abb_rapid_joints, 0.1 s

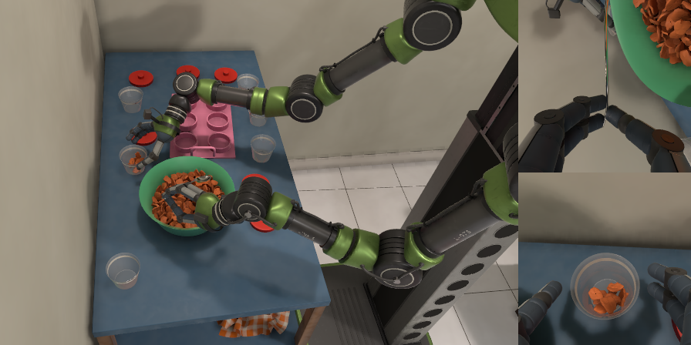R joints 23 31 55 61 -81 29, 756 -344 852, 75 14 -64, 19 -98 0, 94, tips 0 -56 145, 12 55 147, -12 55 146. L joints -25 13 95 -5 -66 -28, 670 -83 957, 74 -63 -22, 10 43 -90, 0, tips 0 8 144, 12 -5 146, -12 -5 146. Torso joints 618. Base. Camera 674 610 1839, -20 -64 -75, -98 18 11
T_ROB_R: MoveAbsJ [23.4,31.0,55.2,60.9,-80.8,28.8], vmax, fine, tool0;
T_ROB_R: g_MoveTo 93.8;
T_ROB_R: Set_thumb [0.0,-56.1,145.3];
T_ROB_R: Set_index [11.5,54.6,146.5];
T_ROB_R: Set_middle [-11.5,54.9,146.5];
T_ROB_L: MoveAbsJ [-24.8,12.7,95.2,-4.7,-66.3,-28.1], vmax, fine, tool0;
T_ROB_L: g_MoveTo 0.0;
T_ROB_L: Set_thumb [0.0,8.5,144.0];
T_ROB_L: Set_index [11.5,-5.1,145.7];
T_ROB_L: Set_middle [-11.5,-5.5,145.6];
Set_torso [618.1];
Set_base [0.0,0.0,0.0];

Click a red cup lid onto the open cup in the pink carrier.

T_ROB_R: MoveAbsJ [24.3,24.1,74.6,60.5,-87.4,44.8], vmax, fine, tool0;
T_ROB_R: g_MoveTo 70.6;
T_ROB_R: Set_thumb [0.0,-43.2,145.3];
T_ROB_R: Set_index [11.5,42.4,146.5];
T_ROB_R: Set_middle [-11.5,42.7,146.4];
T_ROB_L: MoveAbsJ [-24.8,12.7,95.3,-4.7,-66.5,-28.1], vmax, fine, tool0;
T_ROB_L: Set_thumb [0.0,-14.8,131.7];
T_ROB_L: Set_index [11.5,17.6,131.9];
T_ROB_L: Set_middle [-11.5,19.0,130.9];
Set_base [0.0,0.1,0.0];
